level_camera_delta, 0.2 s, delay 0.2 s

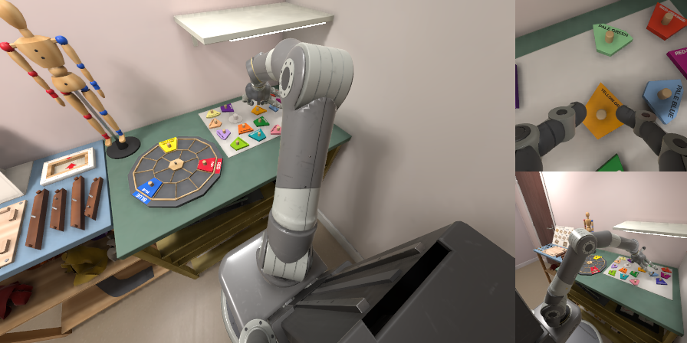R -2 490 835, -3 81 59, 100 0 5, 34, tips 0 -29 176, 30 122 159, 0 28 179, -30 123 158. Base. Camera 557, 0 79 61, 100 0 0

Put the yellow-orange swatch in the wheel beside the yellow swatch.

R499503501500500500499t500500500i500503497m500500500r500502499 B500500500
